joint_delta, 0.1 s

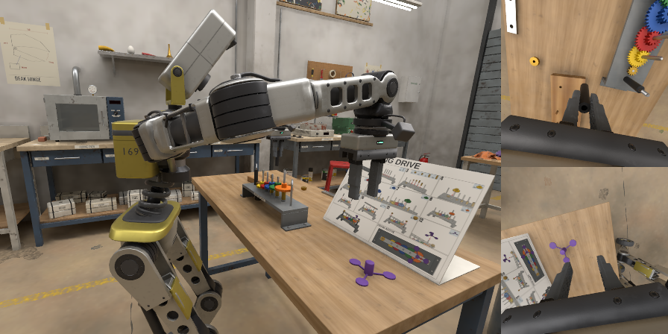R joints 111 51 -99 80 -79 99 -83, 499 -322 245, 0 0 -100, -93 -37 0, 43. L joints 123 68 -118 96 -79 92 -43, 431 392 202, 0 1 -100, -93 -37 -1, 17. Torso joints 403. Base. Camera 232 -822 407, 5 97 -22, 100 -5 2

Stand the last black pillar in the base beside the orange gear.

L504442514545537491596483
